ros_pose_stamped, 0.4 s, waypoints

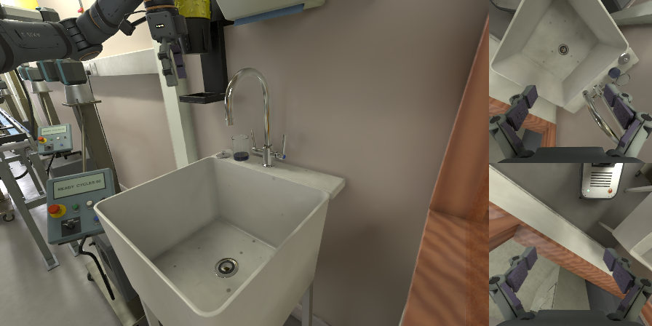R 308 -303 1219, 0 0 -100, 0 100 0, 106. L 393 438 1197, 4 11 -99, -15 98 10, 106. Camera 631 -144 1227, -13 91 -40, 99 12 -6
right_pose: {position: {x: 0.3077, y: -0.3026, z: 1.2191}, orientation: {x: 0.000, y: -1.000, z: 0.000, w: 0.001}}
right_gripper: {position: 0.1059}
left_pose: {position: {x: 0.3928, y: 0.4384, z: 1.1974}, orientation: {x: -0.076, y: 0.995, z: 0.052, w: 0.025}}
left_gripper: {position: 0.1060}

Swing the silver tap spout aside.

right_pose: {position: {x: 0.3076, y: -0.3023, z: 1.2190}, orientation: {x: 0.000, y: -1.000, z: 0.000, w: 0.001}}
left_pose: {position: {x: 0.4462, y: 0.4655, z: 1.1283}, orientation: {x: -0.278, y: 0.937, z: 0.149, w: 0.151}}
